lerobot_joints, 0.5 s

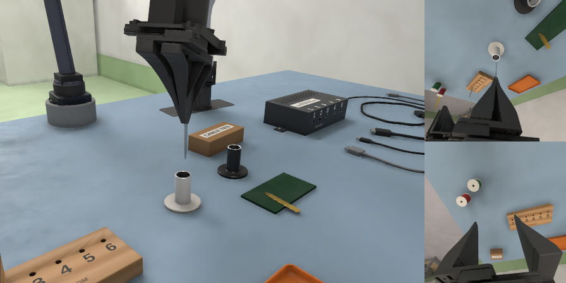R joints 1 25 72 83 91 -1, 398 -298 127, 0 -1 -100, -4 100 -1, 75. L joints 40 39 51 72 86 -18, 417 2 127, 19 -25 -95, 85 52 3, 0. Camera 760 -247 262, -71 60 -37, 64 77 5
{"right_j1.pos": 0.9, "right_j2.pos": 25.2, "right_j3.pos": 72.2, "right_j4.pos": 82.8, "right_j5.pos": 90.6, "right_j6.pos": -1.3, "right_grip.pos": 100, "left_j1.pos": 40.1, "left_j2.pos": 38.6, "left_j3.pos": 51.1, "left_j4.pos": 72.4, "left_j5.pos": 85.9, "left_j6.pos": -18.1, "left_grip.pos": 0}

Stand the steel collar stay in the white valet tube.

{"right_j1.pos": 0.9, "right_j2.pos": 25.2, "right_j3.pos": 72.2, "right_j4.pos": 82.8, "right_j5.pos": 90.6, "right_j6.pos": -1.3, "right_grip.pos": 100, "left_j1.pos": 40.0, "left_j2.pos": 41.6, "left_j3.pos": 51.8, "left_j4.pos": 71.6, "left_j5.pos": 85.4, "left_j6.pos": -18.0, "left_grip.pos": 0}
